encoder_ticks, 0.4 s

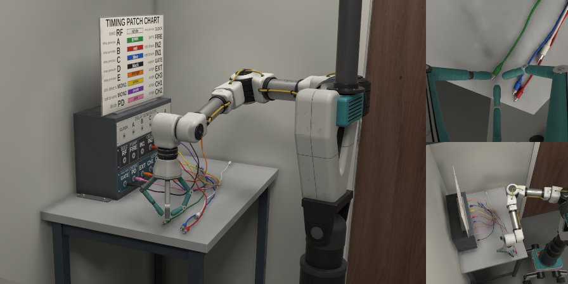R joints 90 19 -103 114 82 -78 -89, 466 57 5, 0 0 -100, -99 -11 0, 24, tips 0 -18 167, 15 9 168, -16 9 168. Torso joints 367. Base. Camera -415 1269 656, 50 -83 -26, -85 -52 2
3068,2261,871,3347,2981,1157,1030,24,0,-18,167,15,9,168,-16,9,168,367,0,0,2048

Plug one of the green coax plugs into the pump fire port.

3066,2268,870,3349,2976,1160,1023,24,0,-18,168,15,10,168,-16,9,168,367,0,0,2048
